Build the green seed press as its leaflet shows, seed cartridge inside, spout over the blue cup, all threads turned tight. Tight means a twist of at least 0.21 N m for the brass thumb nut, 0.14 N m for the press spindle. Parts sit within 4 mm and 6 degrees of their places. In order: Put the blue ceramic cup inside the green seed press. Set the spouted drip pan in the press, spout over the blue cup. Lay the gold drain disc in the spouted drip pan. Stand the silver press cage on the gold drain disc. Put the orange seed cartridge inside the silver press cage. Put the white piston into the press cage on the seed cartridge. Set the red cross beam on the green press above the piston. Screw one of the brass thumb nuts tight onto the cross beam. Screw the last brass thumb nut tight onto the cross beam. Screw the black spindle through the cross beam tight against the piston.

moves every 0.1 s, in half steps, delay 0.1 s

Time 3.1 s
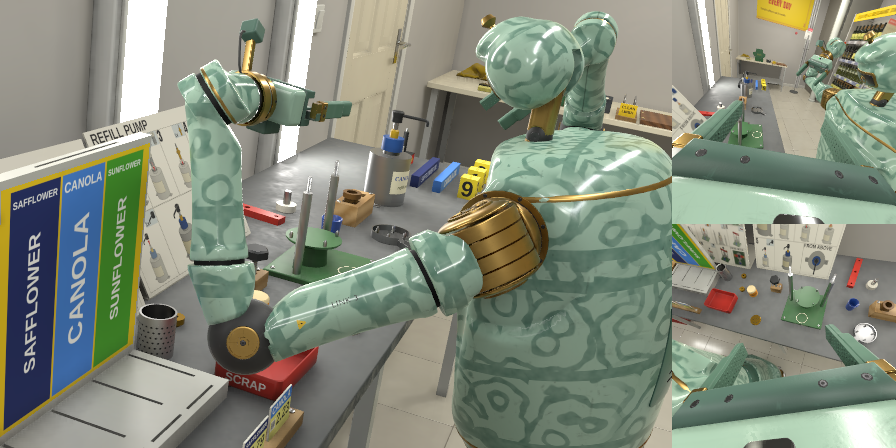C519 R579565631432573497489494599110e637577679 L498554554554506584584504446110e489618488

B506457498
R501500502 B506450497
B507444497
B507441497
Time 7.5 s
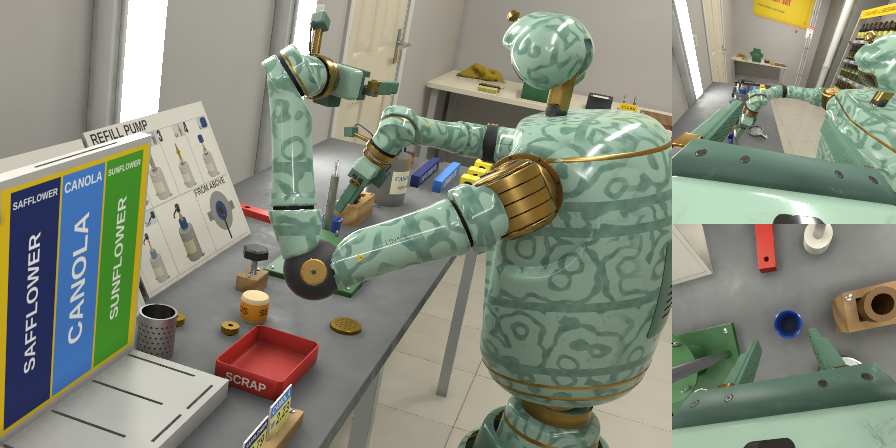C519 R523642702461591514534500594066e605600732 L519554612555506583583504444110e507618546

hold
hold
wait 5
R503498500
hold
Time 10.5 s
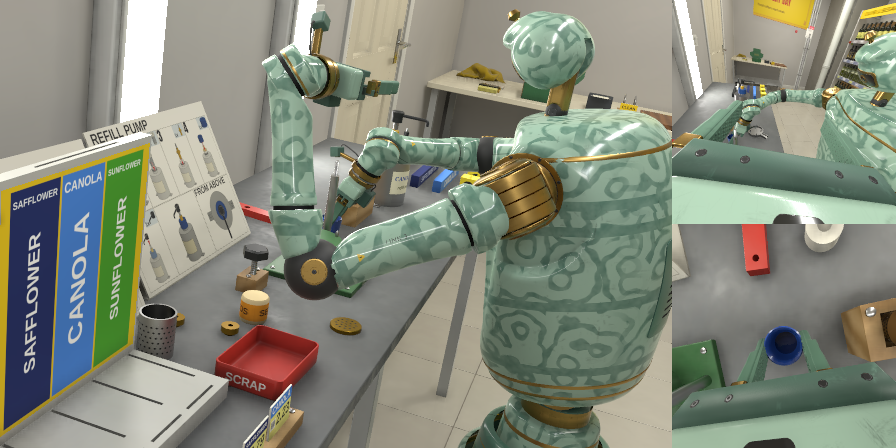C519 R517654706460591514534500594044e604606729 L519554612555506583583504444110e507618546

R505464494
R510474483500498500500
R515480464500496500500
R526484444500494500500
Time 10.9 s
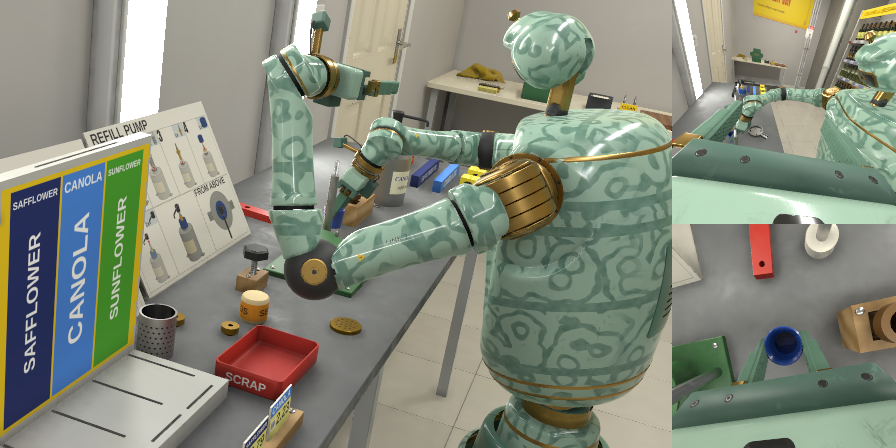C519 R519648703460591514533500594044e604603730 L519554612555506583583504444110e507618546

R533488423500492500500e484482499
R537492413500488500500e480480497
R537494405499486498500e471480491
R537494403499486498500e461478484
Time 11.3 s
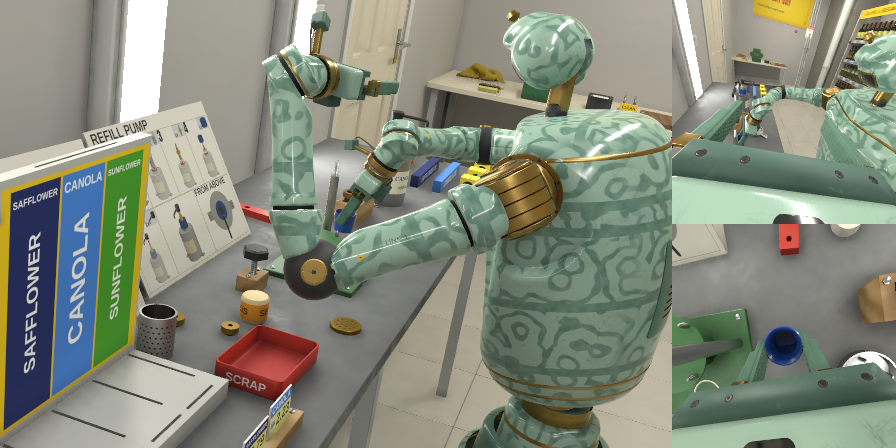C519 R525646686459590511526500596044e599600729 L519554612555506583583504444110e507618546

R535494402500486500500e452470479
R532494399500486500500e444472472
R523494401499486498500e435470463
R515494406499486498500e433466453
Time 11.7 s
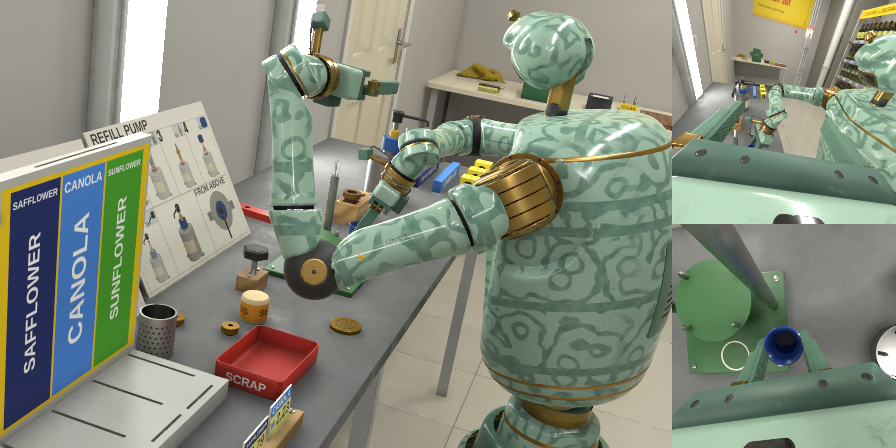C519 R532645665458590507516500599044e588594723 L519554612555506583583504444110e507618546

R502494416500490500500e436468450
R494496432500492500500e448482454
R491502452e463492463
R492504469e477492475
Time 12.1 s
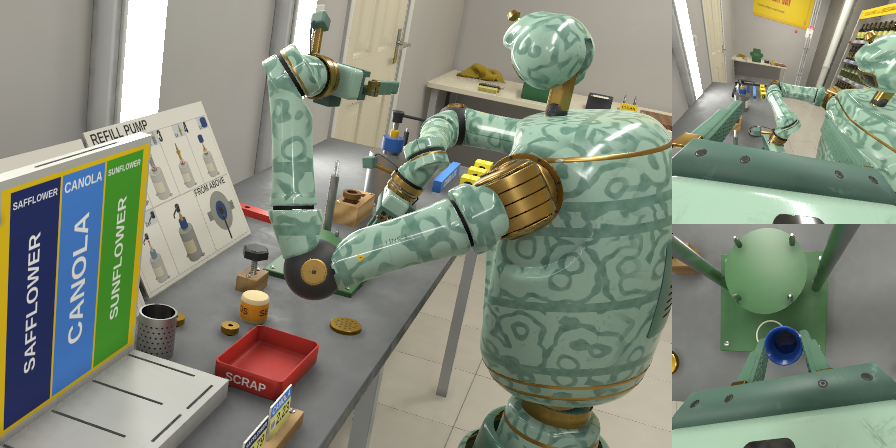C519 R532644648458591504509500600044e576589714 L519554612555506583583504444110e507618546

R494502482500498500500e486490485
R499500488e491490492
Re496492498
hold
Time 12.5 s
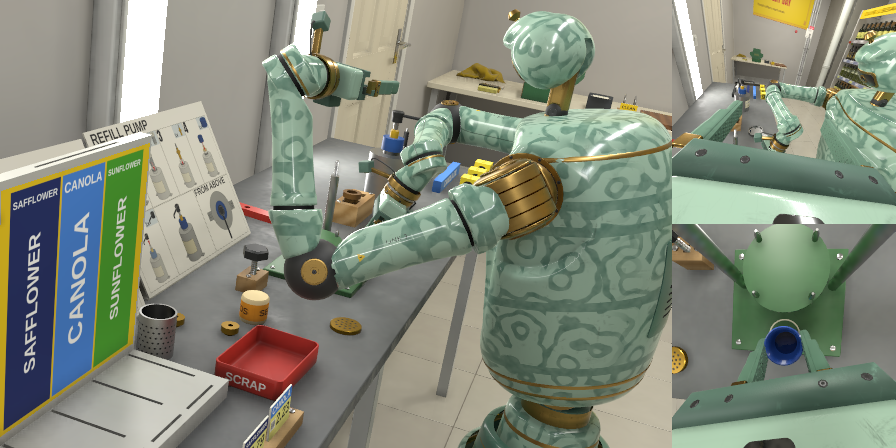C519 R531645645458591504508500600044e574587711 L519554612555506583583504444110e507618546

hold
hold
hold
hold
R490510500
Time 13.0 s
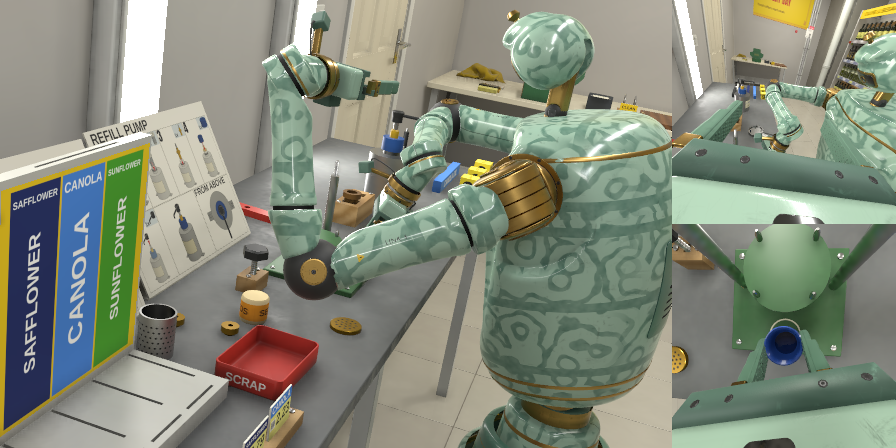C519 R531645645458591504508500600044e574587711 L519554612555506583583504444110e507618546

R482520499498500501500
R484522499
R494520499
R499510498
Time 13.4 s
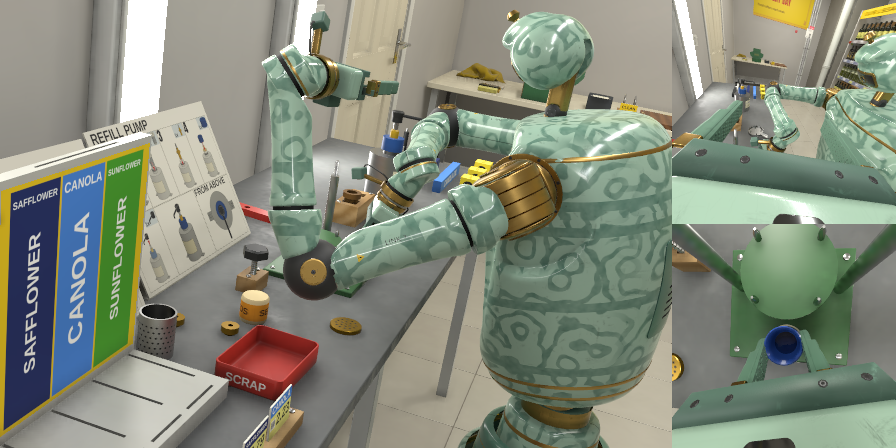C519 R528649645458591503508500600044e574590711 L519554612555506583583504444110e507618546

hold
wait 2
R503500500
R501504502e499494498
R500508500e498490497
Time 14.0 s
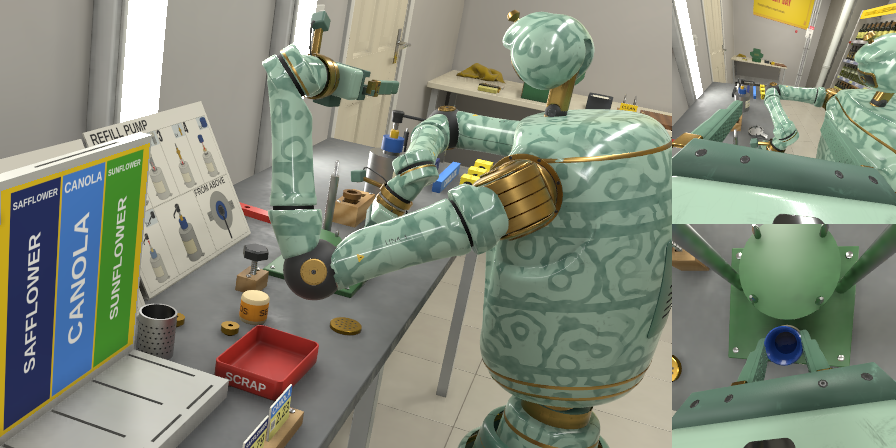C519 R528650645458591503508501600044e574590711 L519554612555506583583504444110e507618546

R500506500e496488495
R502506499e498492497
R503508500e499500498
R500498500
